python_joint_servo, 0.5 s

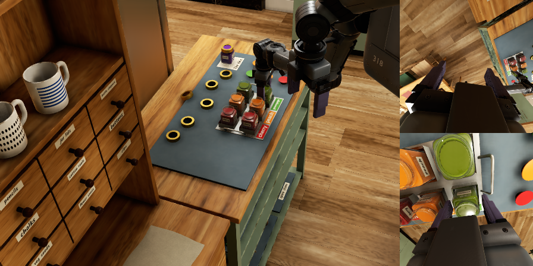R joints -1 11 90 70 -5 -82 -35, 40 -694 68, -1 1 -100, -77 -64 0, 70. L joints 152 1 -115 115 -38 45 -147, 316 -54 583, 0 0 -100, 0 -100 0, 94. Torso joints 695. Base. Camera 887 691 1333, -27 -69 -67, -90 43 -8
right.servo_j([-0.017, 0.199, 1.566, 1.220, -0.079, -1.427, -0.616])
right.gripper.move(0.070)
left.servo_j([2.648, 0.009, -2.006, 2.015, -0.665, 0.793, -2.567])
left.gripper.move(0.094)
torso.move(0.695)
base.move(0.000, 0.000, 0.000)

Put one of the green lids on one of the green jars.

right.servo_j([-0.022, 0.185, 1.669, 1.406, -0.123, -1.600, -0.672])
left.servo_j([2.648, 0.010, -2.006, 2.016, -0.665, 0.794, -2.566])
